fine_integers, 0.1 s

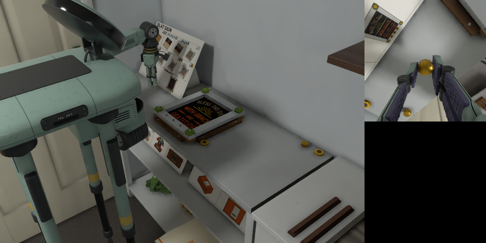R 547 355 101, -1 1 -100, -75 -66 0, 25. Base. Camera -186 -972 848, 46 70 -55, 81 -58 -5
54736,35510,10073,-28547,12932,156,2532,0,0,0

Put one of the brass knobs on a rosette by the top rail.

56462,29713,10055,-29648,10483,34,1582,3,0,0
